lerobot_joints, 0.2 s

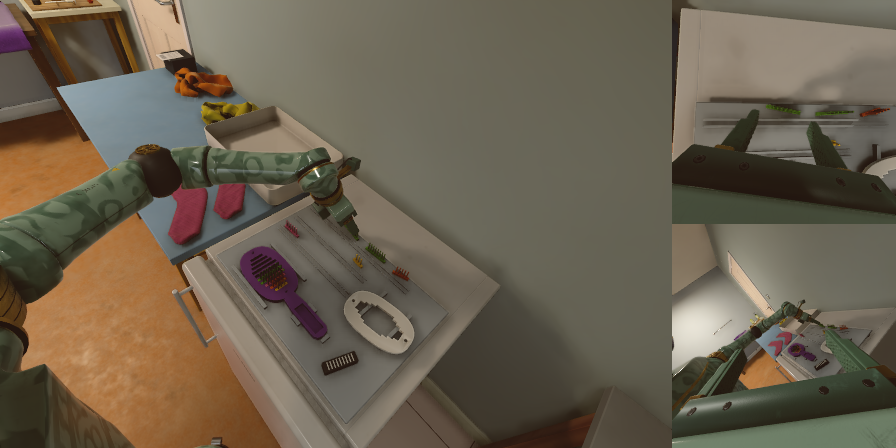R joints 21 56 20 128 -70 70 -29, 384 -195 335, 31 95 -5, 87 -30 -39, 110. L joints 87 47 -77 82 -139 83 10, 646 344 64, 47 -2 -88, -3 -100 0, 68. Torso joints 277. Camera 300 -51 613, 42 53 -74, 84 -54 10
{"right_j1.pos": 21.2, "right_j2.pos": 56.0, "right_j3.pos": 19.8, "right_j4.pos": 127.7, "right_j5.pos": -70.4, "right_j6.pos": 69.9, "right_j7.pos": -29.2, "right_grip.pos": 100, "left_j1.pos": 86.8, "left_j2.pos": 47.4, "left_j3.pos": -77.2, "left_j4.pos": 82.0, "left_j5.pos": -138.7, "left_j6.pos": 82.6, "left_j7.pos": 10.4, "left_grip.pos": 62, "t1.pos": 276.8}

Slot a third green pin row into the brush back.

{"right_j1.pos": 21.4, "right_j2.pos": 56.1, "right_j3.pos": 19.6, "right_j4.pos": 127.6, "right_j5.pos": -70.4, "right_j6.pos": 69.9, "right_j7.pos": -29.2, "right_grip.pos": 100, "left_j1.pos": 86.7, "left_j2.pos": 47.3, "left_j3.pos": -77.2, "left_j4.pos": 82.1, "left_j5.pos": -138.9, "left_j6.pos": 82.4, "left_j7.pos": 10.6, "left_grip.pos": 62, "t1.pos": 276.8}
